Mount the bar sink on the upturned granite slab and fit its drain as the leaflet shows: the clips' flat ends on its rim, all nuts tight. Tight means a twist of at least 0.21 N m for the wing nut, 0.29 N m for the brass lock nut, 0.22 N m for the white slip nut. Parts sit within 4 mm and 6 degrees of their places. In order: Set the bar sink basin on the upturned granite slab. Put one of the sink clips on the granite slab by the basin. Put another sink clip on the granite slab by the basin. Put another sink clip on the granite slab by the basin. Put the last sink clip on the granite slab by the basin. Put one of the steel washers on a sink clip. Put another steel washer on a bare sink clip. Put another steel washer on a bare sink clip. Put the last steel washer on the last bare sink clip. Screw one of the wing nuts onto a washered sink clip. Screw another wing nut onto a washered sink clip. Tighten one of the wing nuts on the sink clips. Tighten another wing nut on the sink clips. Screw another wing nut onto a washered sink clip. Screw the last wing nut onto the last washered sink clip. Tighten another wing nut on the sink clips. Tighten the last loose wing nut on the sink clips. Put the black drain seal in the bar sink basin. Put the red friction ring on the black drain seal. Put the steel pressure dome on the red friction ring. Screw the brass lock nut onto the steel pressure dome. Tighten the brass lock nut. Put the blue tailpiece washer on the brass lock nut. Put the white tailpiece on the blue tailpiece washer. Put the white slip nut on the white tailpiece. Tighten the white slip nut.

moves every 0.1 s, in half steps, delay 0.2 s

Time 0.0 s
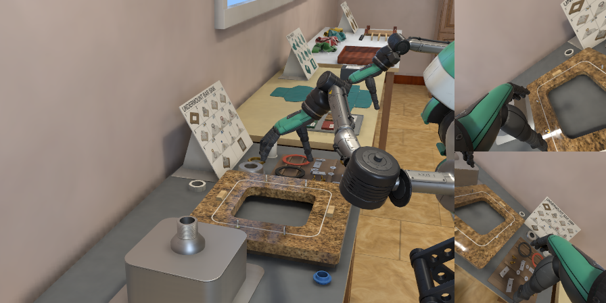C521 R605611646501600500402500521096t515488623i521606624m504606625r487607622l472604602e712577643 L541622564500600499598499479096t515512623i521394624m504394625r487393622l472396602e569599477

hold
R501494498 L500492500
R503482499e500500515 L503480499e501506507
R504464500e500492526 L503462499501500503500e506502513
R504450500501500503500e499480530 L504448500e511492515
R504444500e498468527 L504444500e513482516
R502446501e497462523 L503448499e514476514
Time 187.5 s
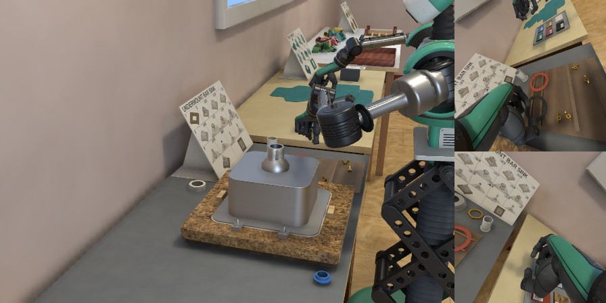C521 R598631756500600500409500540013t517527607i517567608m506543574r490540566l479539559e704569742 L576650664500600500518499402010t518471606i518435608m506457574r490460566l478461560e569597556

L572548579502522501500
L572550579502522501500
L573550577502522501500e517528587
L573550575500520500500e523524587
L574548573502520501500e528524585
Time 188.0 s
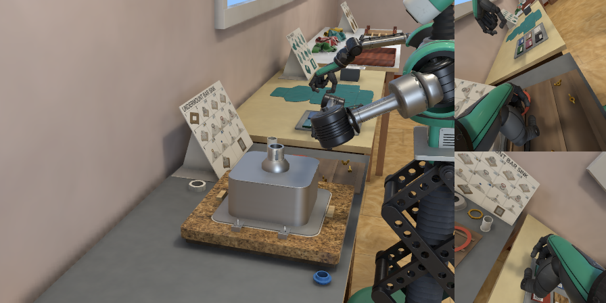C521 R598631756500600500409500540013t517527607i517567608m506543574r490540566l479539559e704569742 L594662684500600499498499400010t518471606i518435608m506457574r490460566l478461560e572606578

L568546566502518501500
L557544555502516501500
L540534540502512501500
L526526526503508499500
L513514512
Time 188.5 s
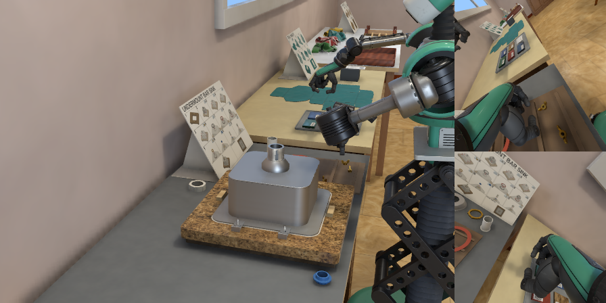C521 R598631756500600500409500540013t517527607i517567608m506543574r490540566l479539559e704569742 L610673699500600499483499401010t518471606i518435608m506457574r490460566l478461560e579611596

hold
L500500500500500500500
hold
hold
L501508498500504500500
L503514499500506500500
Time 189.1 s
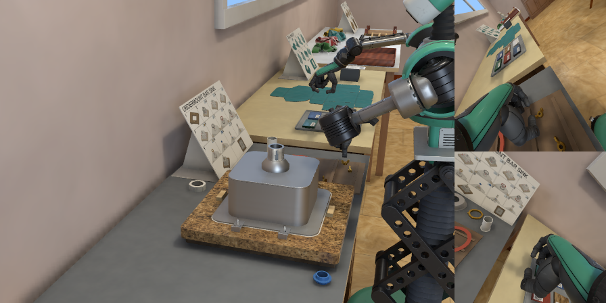C521 R598631756500600500409500540013t517527607i517567608m506543574r490540566l479539559e704569742 L611675701500600500482500402010t518471606i518435608m506457574r490460566l478461560e581612598

L503520497499508502500
L504520500499510502500
L503530499
L500538500
L500534500
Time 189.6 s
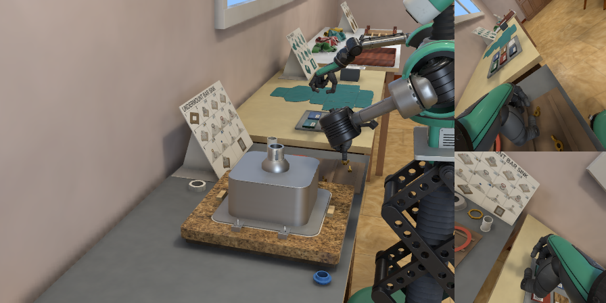C521 R598631756500600500409500540013t517527607i517567608m506543574r490540566l479539559e704569742 L612679701499600500476499403010t518471606i518435608m506457574r490460566l478461560e582613599

L500522500
L501510498e508512497
hold
hold
Li500500501
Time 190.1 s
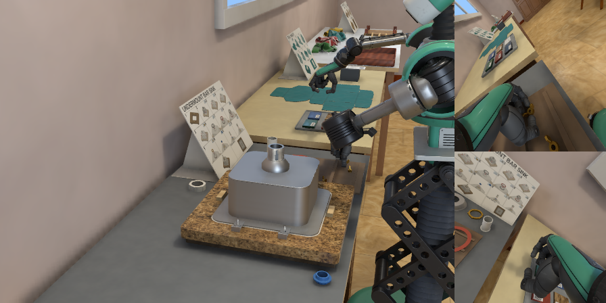C521 R598631756500600500409500540013t517527607i517567608m506543574r490540566l479539559e704569742 L612685701500600500475500403010t518471606i518435607m506457574r490460566l478461560e584616599

hold
L501502498
L500502500
L500500500t500495500i500504501
hold
Li500505500
Li501505500
Lt500499500i501505500
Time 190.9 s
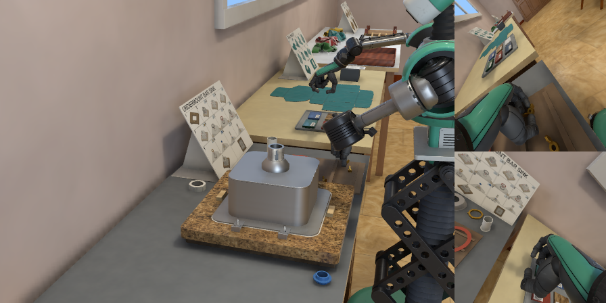C521 R598631756500600500409500540013t517527607i517567608m506543574r490540566l479539559e704569742 L612685701499600500475500403004t517467606i518438608m506457574r490460566l478461560e584616599

Lt500503500i500501500
Lt500501499i500501499m500500498r500500498l501500498
Lm500500497r500500497l501500497
Lt500497499i500503499m500500497
L500496500m500500497r500500497l500500498
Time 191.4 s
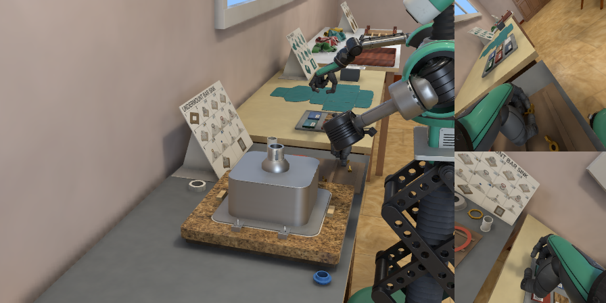C521 R598631756500600500409500540013t517527607i517567608m506543574r490540566l479539559e704569742 L612685701499600500475500403004t517468606i518441607m506457573r490460565l479461559e584616599

L500490500m500500497r499499498l500499498
L500484500
L500476500
L500468500l500500499
L500464500r500500499
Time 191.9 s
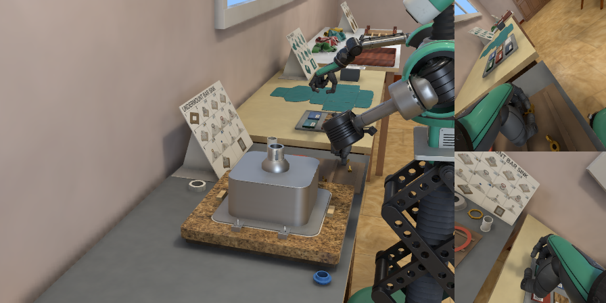C521 R598631756500600500409500540013t517527607i517567608m506543574r490540566l479539559e704569742 L612683701499600500475499403002t517467606i518442608m506457568r490459561l479460556e583615598

L500464500
L500472500
L500484500
hold
hold
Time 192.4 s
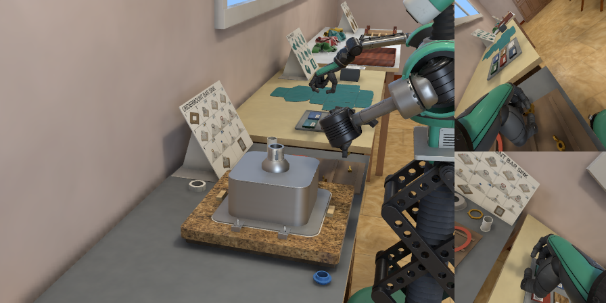C521 R598631756500600500409500540013t517527607i517567608m506543574r490540566l479539559e704569742 L612676701499600500475499403002t517466606i518442608m506457568r490459560l478460555e581613598

hold
L488488482500496500500
L474476464500490500500
L457464442500484500500
L449458428501480498500e465480421
L440450418501478498500
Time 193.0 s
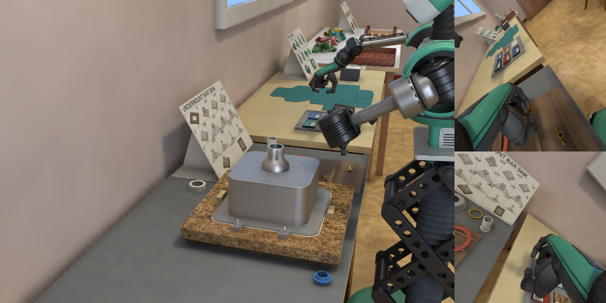C521 R598631756500600500409500540013t517527607i517567608m506543574r490540566l479539559e704569742 L608671695499600500481500402002t517466606i518442608m506457568r490459560l478460555e578612591

L437446414498478499500
L436446412498476499500
L436446412498476499500
L436446412498476499500
L436446412498476499500
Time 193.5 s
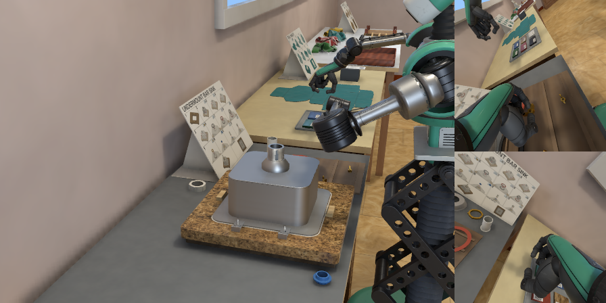C521 R598631756500600500409500540013t517527607i517567608m506543574r490540566l479539559e704569742 L592658674500600500501500400002t517466606i518442608m506457568r490459560l478460555e571606567

L436446412498476499500e501456406
L436446412498476499500
L434446411498476499500
L434444411498476499500
L434446411498476499500
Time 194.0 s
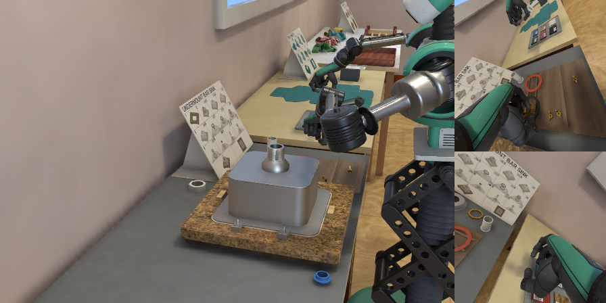C521 R597631756500600500409500540013t517527607i517567608m506543574r490540566l479539559e704569742 L576645652500600500522500402002t517466606i518442608m506457568r490459560l478460555e573596543

L436446412500476500500
L436446412500476500500
L436444412498478499500
L434444413498478499500
L434446413500476500500
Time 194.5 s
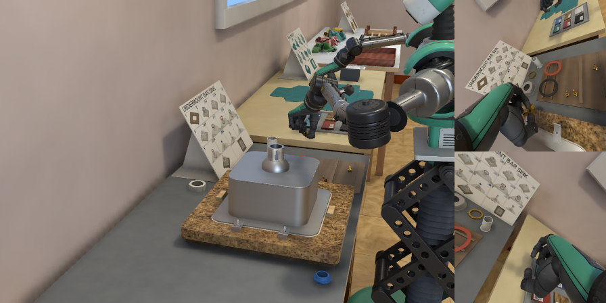C521 R598631756500600500409500540013t517527607i517567608m506543574r490540566l479539559e704569742 L560632630500600500541500409002t517466606i518442608m506457568r490459560l478460555e583585523

L436446412500476500500
L436446412498476499500
L436452412498476499500
L434464411500474500500
L431478408500474500500
